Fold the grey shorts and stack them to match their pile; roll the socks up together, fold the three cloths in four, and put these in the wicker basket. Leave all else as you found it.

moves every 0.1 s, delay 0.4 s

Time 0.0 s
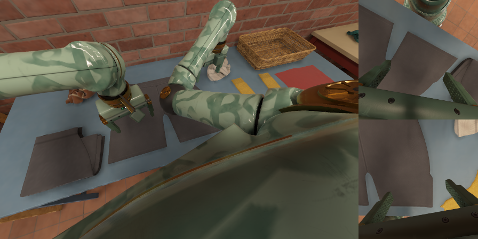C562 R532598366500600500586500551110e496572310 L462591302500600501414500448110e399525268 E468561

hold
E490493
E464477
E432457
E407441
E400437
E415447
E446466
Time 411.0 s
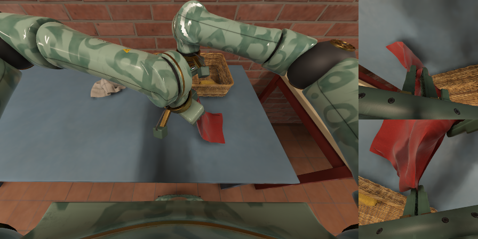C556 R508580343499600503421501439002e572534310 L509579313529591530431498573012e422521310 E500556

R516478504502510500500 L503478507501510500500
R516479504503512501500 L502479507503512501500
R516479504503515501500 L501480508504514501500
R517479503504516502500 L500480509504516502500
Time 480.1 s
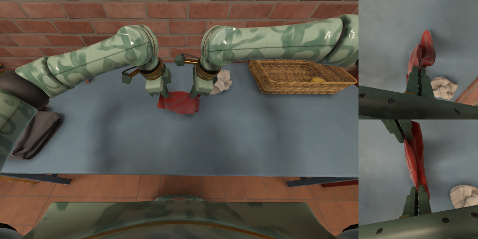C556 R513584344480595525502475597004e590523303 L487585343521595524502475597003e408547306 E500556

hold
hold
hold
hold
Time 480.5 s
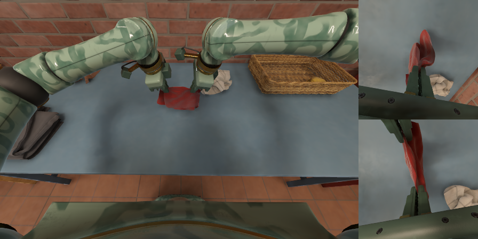C556 R513582346480594527502473596003e590522303 L487582346521594526502473596003e409545307 E500556

L499500499
hold
hold
hold
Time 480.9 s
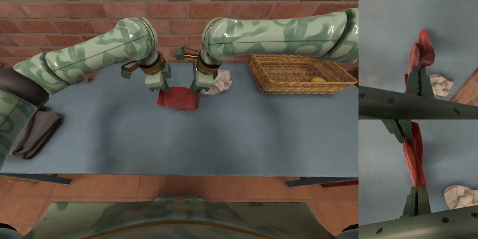C556 R513582346480594527502473596003e590522303 L487582346521594526502473596003e409545306 E500556

hold
hold
hold
hold
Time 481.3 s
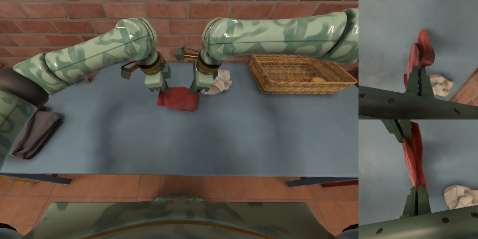C556 R513582346480594527502473596003e590522303 L487582346521594526502473596003e409546306 E500556

hold
hold
hold
hold
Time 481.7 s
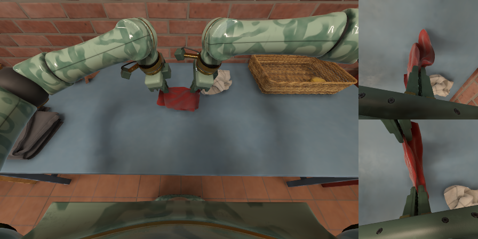C556 R513582346480594527502473596003e590522303 L487582346521594526502473596003e409546306 E500556

hold
R501485503503500500500 L500484503503500500500e501496501
R501470507505500500500 L500469507506500500500
R500463508506500500500e499478495 L499464507506500500500
R500463508506500500500 L499463508506500500500
R500463509507500500500 L499463509507500500500
R501464509507500500500 L500464508507500500500
R501464508507500499500 L500463508507500500500
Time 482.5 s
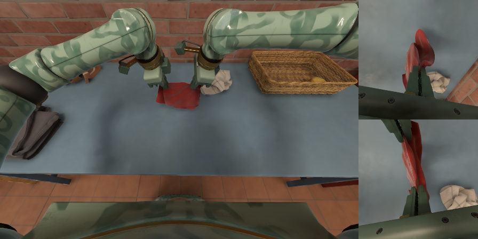C556 R513576348479593531502469595003e591519302 L487576347522593530502469595003e409543307 E500556

R501467507506500499500 L500466508506500500500
R500479505 L499479505
R500492502
R501499500501501500500 L499499500501500501500
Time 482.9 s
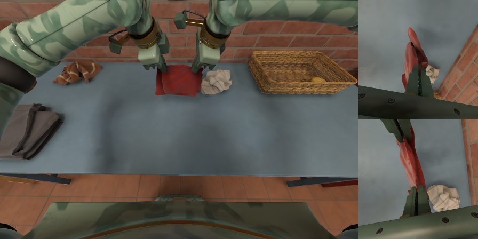C556 R513560351479589540502460592003e590510300 L487560351522590539502460592003e410534307 E500556

hold
R501500499500500500500
hold
hold
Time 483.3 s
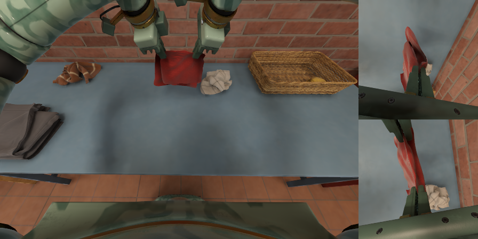C556 R513551354480587544501455589003e589506298 L487551353522587543502455589003e411529308 E500556

hold
hold
hold
hold
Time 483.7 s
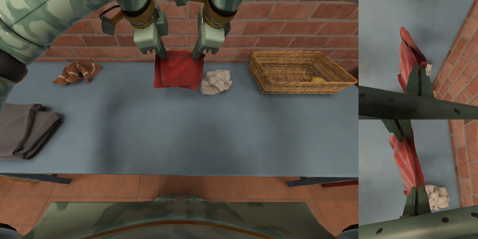C556 R513551354479587544502455589003e590507298 L487551353522587544502455589003e411529308 E500556

B501497500
B502492500
B504485500
B505478499
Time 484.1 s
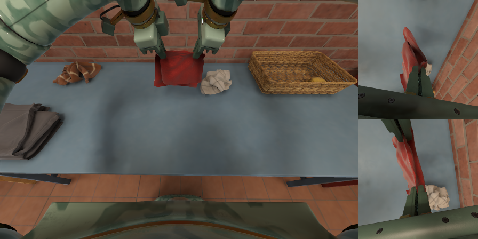C556 R513551354479587544502455589003e590507298 L487551353522587544502455589003e411529308 E500556

B507471499
B509466499
B510460500
L501500500 B511455499
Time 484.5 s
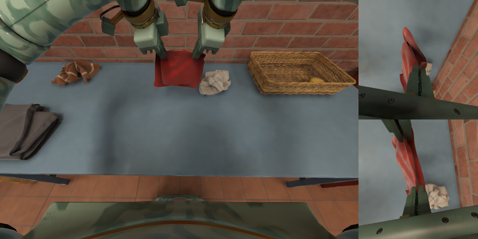C556 R513551354480587544502455589003e590507298 L487551353522587544502455589003e411529308 E500556

B512450499
B514445499
B515441499
B516438499
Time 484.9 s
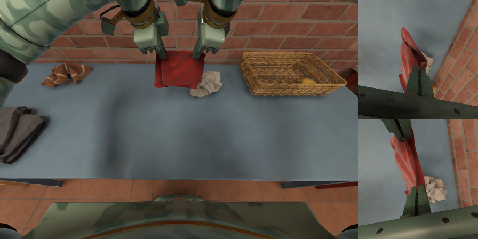C556 R513551353480587544502455589003e593507299 L487551353522587544502455589003e414529308 E500556

B516436499
B516433498
B517431498
B518430499
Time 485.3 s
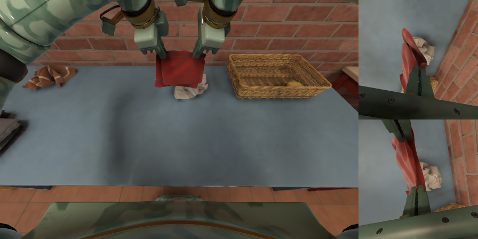C556 R513551354480587544502455589003e593506299 L487551353522587544502455589003e414529308 E500556

B518429499
B518429499
B517430498
B516433498
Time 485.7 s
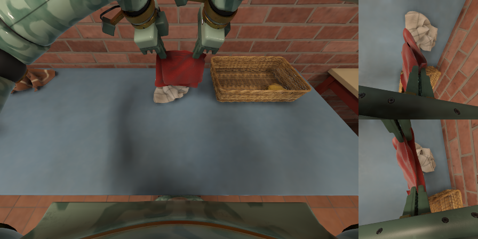C556 R513551354479587544502455589003e593507299 L487551353522587544502455589003e414529309 E500556

B516434499
B516436499
B515440499
B514445499
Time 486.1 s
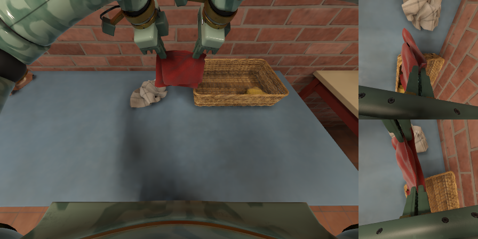C556 R513551354479587544502455589003e593507299 L487551353522587544502455589003e414529308 E500556

B513448499
B512453499
B510459499
B509464499
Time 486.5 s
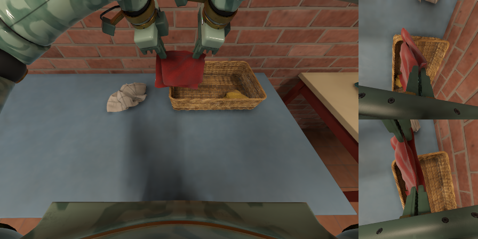C556 R513551354479587544502455589003e592507299 L487551353522587544502455589003e413529308 E500556

B508470499
B506476500
B504483500
B503490500
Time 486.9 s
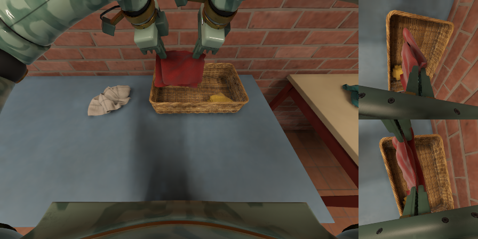C556 R513551354479587544502455589003e589507298 L487551353522587544502455589003e410529307 E500556

B501496499
hold
hold
hold
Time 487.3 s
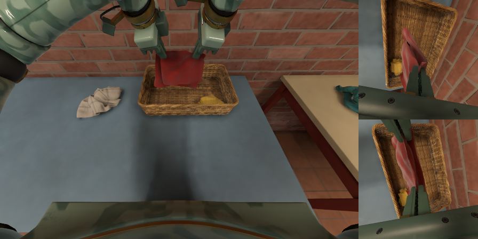C556 R513551354479587544502455589003e590507298 L487551353522587544502455589003e411529308 E500556

hold
hold
R500499499 L500499499
hold
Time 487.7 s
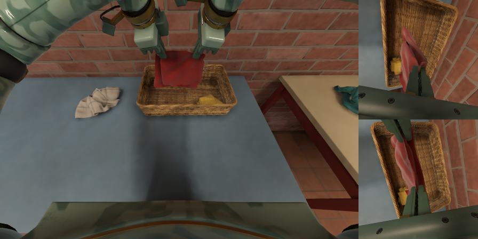C556 R513551354480587544502455589003e590507298 L487551353522587544502455589003e411529308 E500556

hold
hold
hold
hold
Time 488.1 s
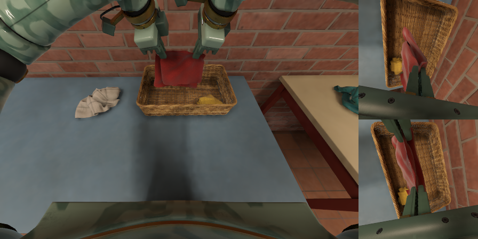C556 R513551354480587544502455589003e590507298 L487551353522587544502455589003e411529308 E500556

hold
hold
hold
hold
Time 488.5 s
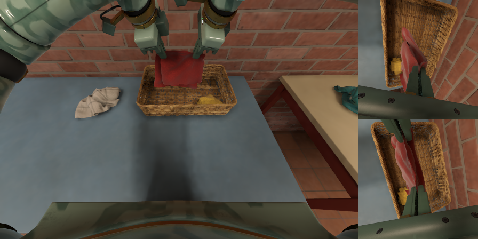C556 R513551353480587544502455589003e590507298 L487551353522587544502455589003e411529308 E500556

hold
R499500513504500500500 L499500512504499501500
R498501526508500500500 L498501525508498503500
R498502531510499500500 L498502531510497504500
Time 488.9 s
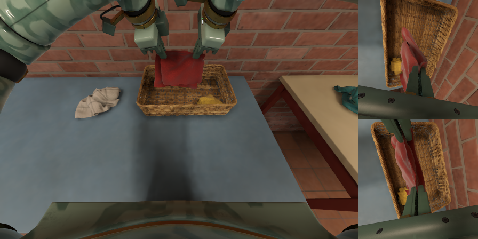C556 R513551353480587544502455589003e590507298 L487551353522587544502455589003e411529308 E500556

R498503531511499500500 L498503530511497503500
R498503529511500500500 L498503528511497503500
R498504528511500500500 L498505528511497503500
R498505528511500500500 L498506529510498503500
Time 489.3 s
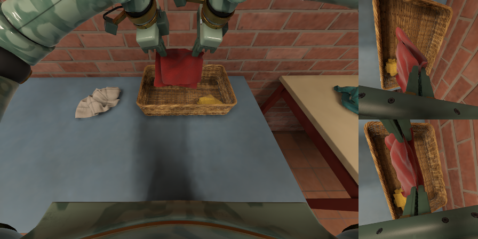C556 R513551359480585549502451587003e588508300 L487551358519585549502450587003e412530309 E500556

R498506528511499500500 L498507528510498503500
R498509527510499501500 L498508527510498502500
R498511527509500501500 L498511527510499501500
R498515527509500500500 L498515527509500500500
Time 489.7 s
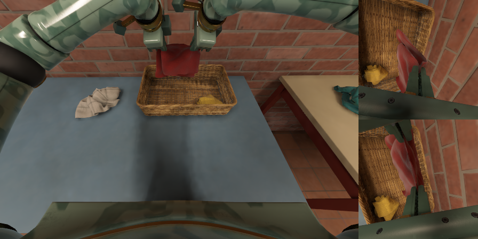C556 R512553372480577561501438579003e586514303 L486553371513578562501438578003e416534310 E500556

R497518527509500500500e490516506 L498519527509500500500
R497520525509500501500 L498521525509500500500
R498522523509500501500 L498522523509500500500
R499523522509500501500 L499523522509500500500
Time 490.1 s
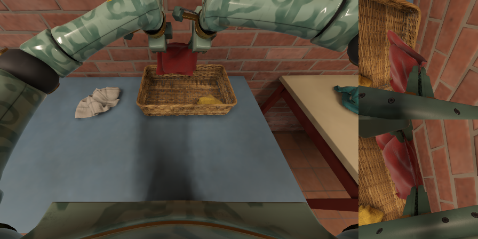C556 R512557384479568571500428569003e583520305 L486557383510569572501428569003e419539310 E500556

R499524520508500500500 L499524520508500500500
R499526517506500500500 L499527517506500500500
R499528514 L500529514
R499528511 L500528511
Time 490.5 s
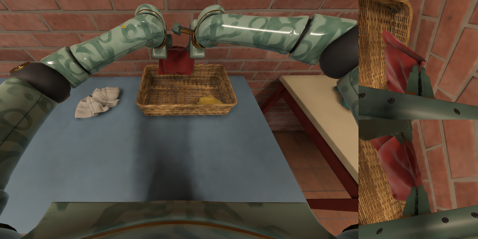C556 R511566395479559578500420560003e579528308 L485566394510560580501420560003e421546310 E500556

R500527507499500500500 L500526507499500500500
R500524499496500500500 L500524499495500500500
R500520492492500500500e496500500 L500520492492500500500
R500517485489501500500 L500517485490500500500
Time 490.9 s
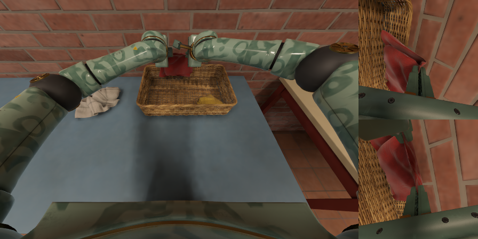C556 R511577403479552583500416553003e575538309 L485578402509553584501416553003e424553309 E500556

R500515480489500500500 L500516480489500499500
R501515478489500500500 L501516478489500500500
R501515478489500499500 L501515478489500500500
R501516478488500499500 L501516478488500500500
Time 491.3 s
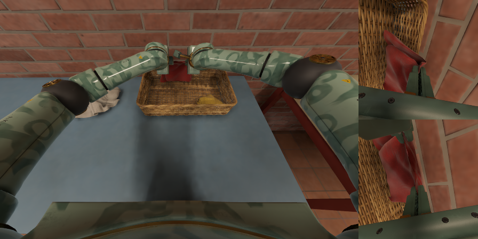C556 R511589403479559578501420560003e572541309 L485589402509560579501420560003e426556309 E500556

R500517478486500500500 L500517479486500500500e499499501
R500518478485500500500 L500518479486500500500e500498501
R500517479486500500500 L500517479486500500500
R500517478486500499500 L500517478486500500500
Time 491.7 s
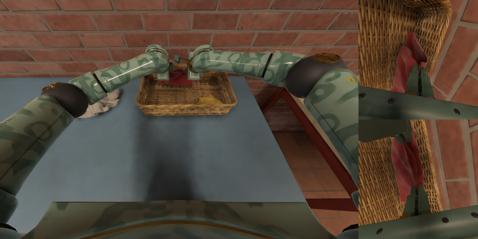C556 R511595395480569569501430571003e574541309 L485596394510571570501430571003e425558308 E500556

R500517477486500499500 L501517477486500500500
R500517477485500500500 L501517477485500499500
R501518476485500500500 L500517477484500499500
R501517476485499500500 L500517477485500500500
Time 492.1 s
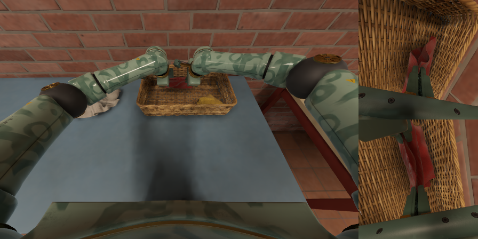C556 R511603386479582554501445584003e574542309 L485603385509583554501445584003e424558308 E500556

R501516476485500499500 L501516476485500500500
R501514478486500499500 L501515477486500500500
R500512481488500500500e495503500 L500512481488500500500
R500507488493500500500 L500507488493500500500
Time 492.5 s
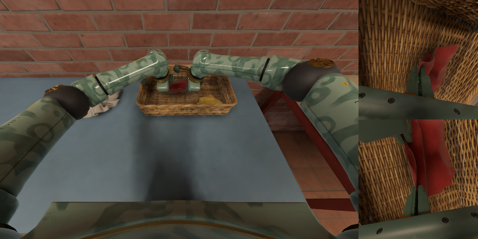C556 R511612375479592532501467594003e573545309 L485612374510594532501468595003e426560308 E500556

L500502496
hold
hold
hold
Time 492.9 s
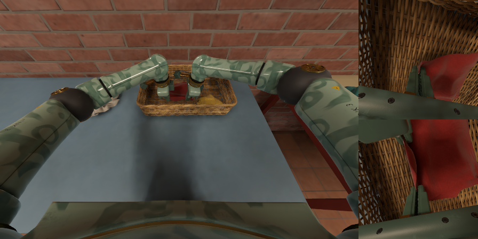C556 R511618367479597515501484599003e572547309 L485618366510598515501484599003e427561308 E500556

hold
R500500499500500500510 L500499499500500500510
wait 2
L500499500500500500497
hold
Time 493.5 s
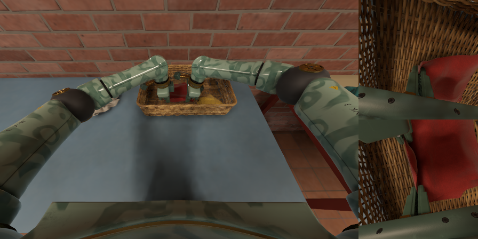C556 R511618366480597514501486599003e571547309 L485619366510599514501486599003e428561307 E500556

hold
L500500499
hold
hold
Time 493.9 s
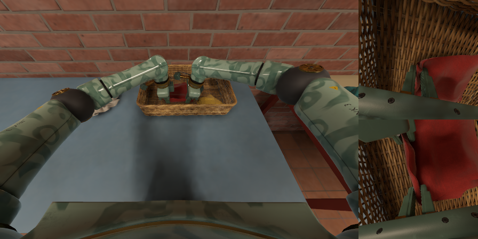C556 R511619366480597514501486599013e571547309 L485619366510599513501486599010e428561307 E500556

L500499500500500500503
hold
L500499499500500500497
hold
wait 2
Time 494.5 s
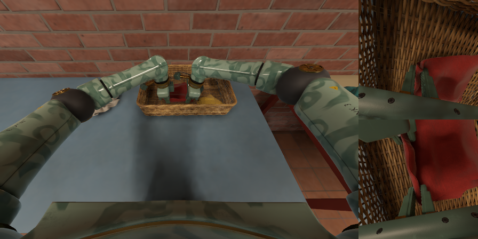C556 R511619366480597514501486599013e571547309 L485619366510599513501487599013e428561307 E500556

hold
hold
L500499500500500500503
hold
L500499499500500500497
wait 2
